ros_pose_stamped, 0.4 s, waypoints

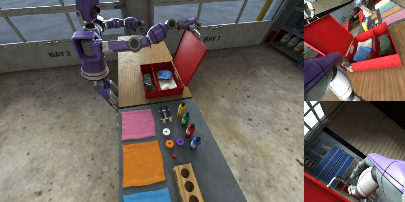R 807 -155 1336, 73 0 -69, 69 0 73, 18, tips 15 33 123, 21 65 125, 4 67 125, -12 67 122. L 482 218 1062, 5 -9 -99, -50 86 -10, 53, tips 15 -1 125, 15 -94 125, 6 -43 75, -10 -40 66. Base. Camera 291 -1125 1734, 10 64 -76, 98 -18 -2
right_pose: {position: {x: 0.8072, y: -0.1548, z: 1.3358}, orientation: {x: 0.649, y: 0.649, z: 0.279, w: 0.281}}
right_gripper: {position: 0.0185}
right_thumb: {thumb_x: 0.0154, thumb_y: 0.0325, thumb_z: 0.1233}
right_index: {index_x: 0.0209, index_y: 0.0650, index_z: 0.1251}
right_middle: {middle_x: 0.0043, middle_y: 0.0670, middle_z: 0.1250}
right_ring: {ring_x: -0.0125, ring_y: 0.0668, ring_z: 0.1215}
left_pose: {position: {x: 0.4816, y: 0.2177, z: 1.0625}, orientation: {x: -0.260, y: 0.964, z: -0.049, w: 0.013}}
left_gripper: {position: 0.0531}
left_thumb: {thumb_x: 0.0153, thumb_y: -0.0005, thumb_z: 0.1248}
left_index: {index_x: 0.0147, index_y: -0.0937, index_z: 0.1252}
left_middle: {middle_x: 0.0063, middle_y: -0.0434, middle_z: 0.0745}
left_ring: {ring_x: -0.0100, ring_y: -0.0400, ring_z: 0.0661}
base: {forward: 0.0000, left: 0.0000, turn_left: 0.000}

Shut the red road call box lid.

right_pose: {position: {x: 0.8220, y: -0.1557, z: 1.3219}, orientation: {x: 0.649, y: 0.649, z: 0.279, w: 0.282}}
right_gripper: {position: 0.0239}
right_thumb: {thumb_x: 0.0149, thumb_y: 0.0268, thumb_z: 0.1245}
right_index: {index_x: 0.0209, index_y: 0.0660, index_z: 0.1247}
right_middle: {middle_x: 0.0042, middle_y: 0.0666, middle_z: 0.1251}
right_ring: {ring_x: -0.0125, ring_y: 0.0667, ring_z: 0.1216}
left_pose: {position: {x: 0.4817, y: 0.2177, z: 1.0625}, orientation: {x: -0.260, y: 0.964, z: -0.050, w: 0.013}}
left_thumb: {thumb_x: 0.0151, thumb_y: -0.0001, thumb_z: 0.1251}
left_middle: {middle_x: 0.0063, middle_y: -0.0432, middle_z: 0.0745}
left_ring: {ring_x: -0.0100, ring_y: -0.0400, ring_z: 0.0662}
